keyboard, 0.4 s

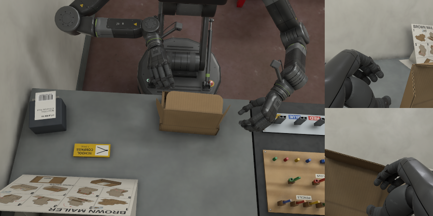R 59 988 546, 39 60 -70, -13 -71 -69, 37, tips 15 20 125, 21 72 125, 4 73 125, -12 73 122, -27 74 109. L 305 999 419, -78 60 -16, 8 36 93, 35, tips 15 -22 125, 21 -72 125, 4 -72 125, -12 -72 122, -27 -75 109. Base. Camera 1920, 3 91 41, 100 -3 0

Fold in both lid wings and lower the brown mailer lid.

R> a26 r2 w2 i11 q8 l9 x3 thumb -1 -3 1 index 0 3 0 middle 0 -1 -1
